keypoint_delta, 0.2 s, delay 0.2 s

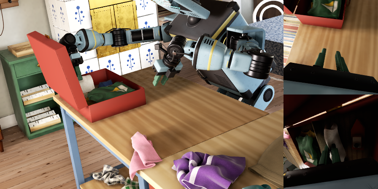R -401 686 1991, 23 84 -49, -45 54 71, 8. L 5 614 1623, -41 81 42, 85 17 49, 30. Base. Camera 791, -4 38 93, 99 11 0

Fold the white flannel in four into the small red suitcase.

R518440469492514517495506512 L500500500500500500501500500 B500500500
